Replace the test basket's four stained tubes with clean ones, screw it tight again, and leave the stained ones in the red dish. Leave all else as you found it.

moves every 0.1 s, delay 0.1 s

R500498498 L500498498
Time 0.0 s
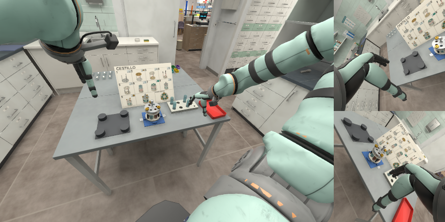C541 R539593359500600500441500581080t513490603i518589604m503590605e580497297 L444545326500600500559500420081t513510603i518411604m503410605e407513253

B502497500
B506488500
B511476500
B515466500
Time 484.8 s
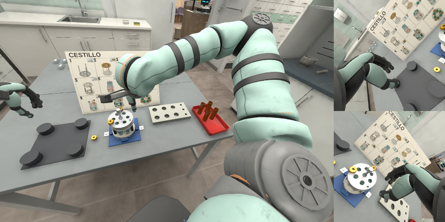C545 R477578331499600500463499593028t513519604i520560605m505559605e555517332 L402573315500600500522500402028t513481605i520441606m505440606e386515221

R549496518500482499500 L524517506
R549495519500482499500 L531522508500501500500
R549495519500482499500 L534527508e512505527
R548495518500482499500 L534531508e513510530
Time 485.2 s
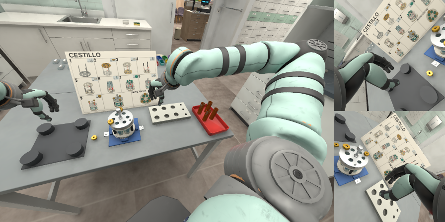C545 R498576339500600500439500579028t513519604i520560605m505559605e587524320 L412581318500600500521500402028t513481605i520441606m505440606e388517228

R545495517500483500500 L529536507e510517528
R540495515500485500500 L523540505501501500500e508522524
R530496511500488499500 L515540503
R520497506500492499500 L508537501
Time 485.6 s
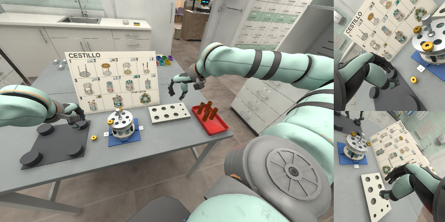C545 R517575347499600500421499562028t513519604i520560605m505559605e604528303 L425597321500600500520500402028t513481605i520441606m505440606e392523240

R510498502501496499500 L503529499
L501519498500500500500
R500498498 L500508498
hold
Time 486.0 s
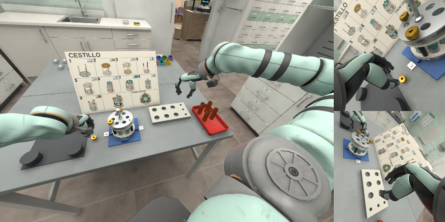C545 R523575349500600500417500555028t513519604i520560605m505559605e606528299 L427610322500600500520500402028t513481605i520441606m505440606e393532244

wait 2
L500499499
hold
R499498498
hold
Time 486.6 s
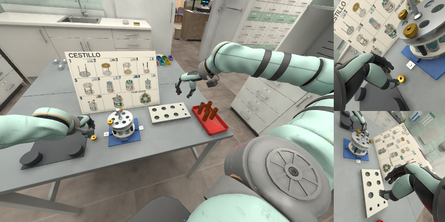C545 R523575349500600500417500555028t513519604i520560605m505559605e606528299 L427611322500600500520500402028t513481605i520441606m505440606e393532245

hold
hold
L500507498
L500516497
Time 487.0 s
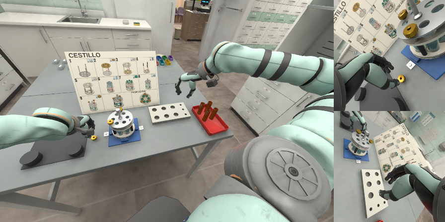C545 R523575349500600500417500555028t513519604i520560605m505559605e606528299 L427611322500600500520500402028t513481605i520441606m505440606e393532245

R499499499 L500517498
L499514498
L499512498
L500510498
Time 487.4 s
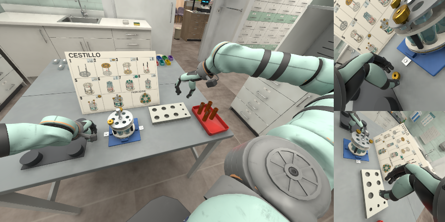C545 R523575349500600500417500555028t513519604i520560605m505559605e606528299 L427619321500600500520500402028t513481605i520441606m505440606e393538246

L501505498
R500498498
L500499499
hold
Lt500496500i500504500m500503500
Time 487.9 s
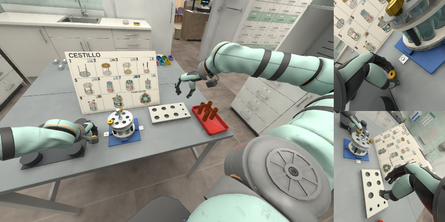C545 R523575349500600500417500555028t513519604i520560605m505559605e606528299 L427622321500600500520500402028t513481605i520441606m505440606e393540246

Lt500491500i500509500m500509500
Lt500496500i500503500m500503500
Lt500493499i500503499m500503499
Lt501490497i499504498m500503498
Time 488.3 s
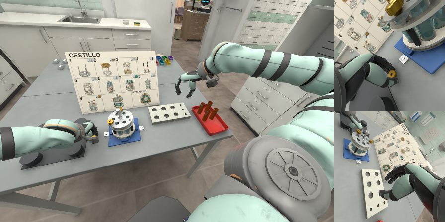C545 R523575349500600500417500555028t513519604i520560605m505559605e606528299 L427622321500600500520500402018t513476605i520446606m505445606e393540246

Lt501489497i499506498m500505498
Lm500505498
Li499506498
hold
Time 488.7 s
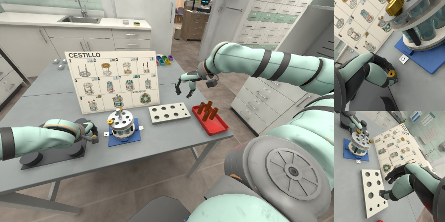C545 R523575349500600500417500555028t513519604i520560605m505559605e606528299 L427622321500600500520500402015t513474604i520446605m505446605e393540246

hold
hold
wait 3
L500488499
L500477499e501481497
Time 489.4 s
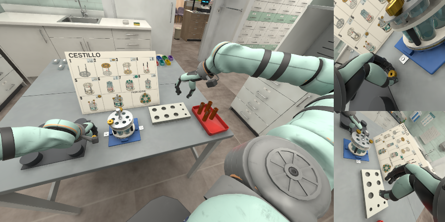C545 R523575349500600500417500555028t513519604i520560605m505559605e606528299 L427622321500600500520500402015t513474604i520446605m505446605e393540246

L500466498
L500457498
L503451499
L508449500
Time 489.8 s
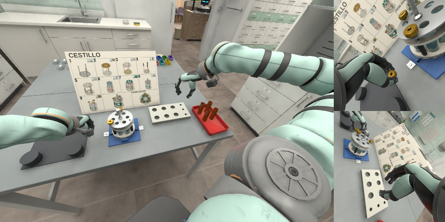C545 R523575349500600500417500555028t513519604i520560605m505559605e606528299 L427608321500600500520500402015t513474604i520446605m505446605e393530244

L519454502500497500500
L530461505500494500500e525472511
L539472507500491500500e534474518
L546481508500489500500
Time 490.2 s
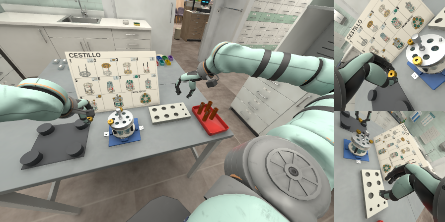C545 R523575349500600500417500555028t513519604i520560605m505559605e606528300 L435589323500600500524500403015t513474604i520446605m505446605e400517244

L549487508500489500500
L549490508500489500500
L547491508500490500500
L544493507500491500500
